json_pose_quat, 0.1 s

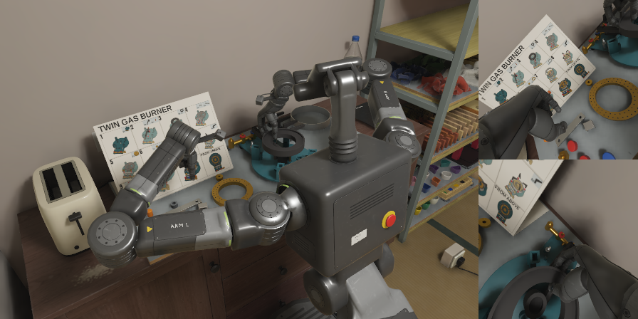R 513 -118 123, -27 -3 -96, 95 14 -27, 24, tips 15 26 125, 25 65 125, 6 65 124, -10 43 56, -22 42 51. L 421 251 168, 0 0 -100, -97 26 0, 10, tips 15 -29 124, 15 -65 125, 7 -43 74, -10 -40 66, -21 -39 59. Base. Camera -426 557 847, 71 -40 -59, -53 -85 -5
{"right": {"position": [0.513, -0.118, 0.123], "rotation": [0.093, -0.649, -0.748, 0.101], "gripper": 0.024, "thumb": [0.015, 0.026, 0.125], "index": [0.025, 0.065, 0.125], "middle": [0.006, 0.065, 0.124], "ring": [-0.010, 0.043, 0.056], "little": [-0.022, 0.042, 0.051]}, "left": {"position": [0.421, 0.251, 0.168], "rotation": [0.001, -0.609, 0.793, -0.002], "gripper": 0.010, "thumb": [0.015, -0.029, 0.124], "index": [0.015, -0.065, 0.125], "middle": [0.007, -0.043, 0.074], "ring": [-0.010, -0.040, 0.066], "little": [-0.021, -0.039, 0.059]}, "base": [0.000, 0.000, 0.000]}

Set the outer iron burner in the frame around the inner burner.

{"right": {"position": [0.512, -0.119, 0.118], "rotation": [0.098, -0.648, -0.747, 0.113], "gripper": 0.009, "thumb": [0.021, 0.068, 0.105], "index": [0.021, 0.044, 0.117], "middle": [0.005, 0.048, 0.117], "ring": [-0.011, 0.043, 0.055]}, "left": {"position": [0.420, 0.251, 0.169], "index": [0.015, -0.066, 0.125], "ring": [-0.010, -0.041, 0.065]}}
